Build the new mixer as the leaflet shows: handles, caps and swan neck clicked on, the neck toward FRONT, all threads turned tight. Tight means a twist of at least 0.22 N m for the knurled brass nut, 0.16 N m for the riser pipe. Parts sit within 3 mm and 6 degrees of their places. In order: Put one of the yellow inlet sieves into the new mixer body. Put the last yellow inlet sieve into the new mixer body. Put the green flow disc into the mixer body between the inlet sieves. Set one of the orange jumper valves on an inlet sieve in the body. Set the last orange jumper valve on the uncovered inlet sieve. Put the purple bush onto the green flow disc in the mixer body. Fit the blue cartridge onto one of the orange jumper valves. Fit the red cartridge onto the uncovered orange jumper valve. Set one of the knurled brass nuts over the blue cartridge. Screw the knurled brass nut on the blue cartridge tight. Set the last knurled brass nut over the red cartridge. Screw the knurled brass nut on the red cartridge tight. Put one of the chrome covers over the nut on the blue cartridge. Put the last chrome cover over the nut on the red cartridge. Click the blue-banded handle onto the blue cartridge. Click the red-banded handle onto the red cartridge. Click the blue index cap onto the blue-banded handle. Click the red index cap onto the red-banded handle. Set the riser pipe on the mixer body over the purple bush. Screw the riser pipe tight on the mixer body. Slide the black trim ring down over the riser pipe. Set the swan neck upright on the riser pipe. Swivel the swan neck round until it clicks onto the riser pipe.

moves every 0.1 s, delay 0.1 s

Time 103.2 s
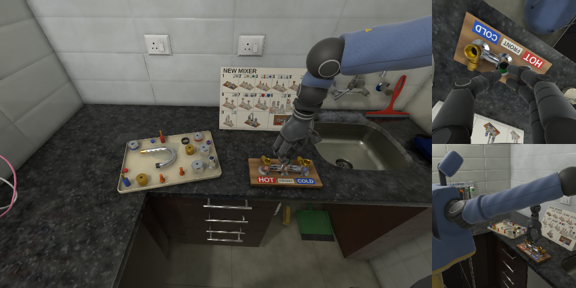C543 R563623370500600500409500460011t500482677i515516678m485516678e655499329 E494544

Rm500501500
hold
R498496498
R498491498
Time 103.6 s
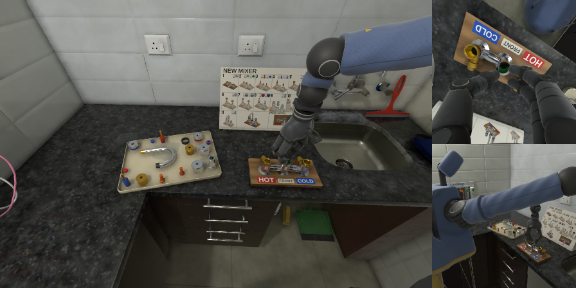C543 R563623370500600500409500460016t500480677i515519678m485519678e655499329 E494544

R492488498e496493500
R482488498500501500500e488490507
R468492497e479490518
R456497497500502500500e470491527
